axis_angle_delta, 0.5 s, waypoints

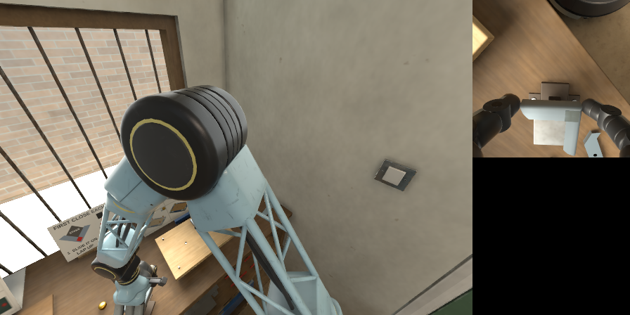R 342 438 81, 0 -1 -100, -96 28 0, 76, tips 0 -51 176, 30 123 158, 0 48 178, -30 125 157. Base. Head -12 33. Camera 27 185 840, 82 -18 -55, -21 -98 0

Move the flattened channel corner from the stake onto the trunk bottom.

position: -0.1 -0.1 0.0; gripper: 5.7; thumb: 0.0 1.1 -0.1; index: 0.0 -1.1 0.9; middle: 0.0 -1.5 -0.1; ring: 0.0 -1.2 0.9
base: 0.0 0.0 0.0
